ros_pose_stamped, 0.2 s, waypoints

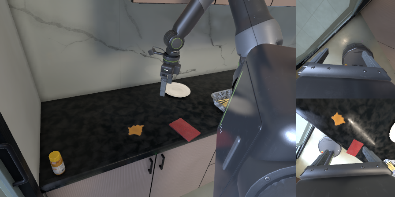R 356 -391 1101, 0 1 -100, 0 -100 -1, 110. L 425 235 753, 0 0 -100, 0 -100 0, 110. Camera 227 294 1512, 24 -78 -57, -94 -34 8
right_pose: {position: {x: 0.3556, y: -0.3912, z: 1.1006}, orientation: {x: -1.000, y: 0.002, z: 0.000, w: 0.004}}
right_gripper: {position: 0.1100}
left_pose: {position: {x: 0.4250, y: 0.2346, z: 0.7528}, orientation: {x: -1.000, y: 0.000, z: 0.002, w: 0.000}}
left_gripper: {position: 0.1100}

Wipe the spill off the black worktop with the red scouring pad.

right_pose: {position: {x: 0.3452, y: -0.4080, z: 1.0904}, orientation: {x: -1.000, y: 0.015, z: -0.001, w: 0.014}}
right_gripper: {position: 0.0700}
left_pose: {position: {x: 0.4246, y: 0.2341, z: 0.7538}, orientation: {x: -1.000, y: 0.000, z: 0.001, w: 0.000}}
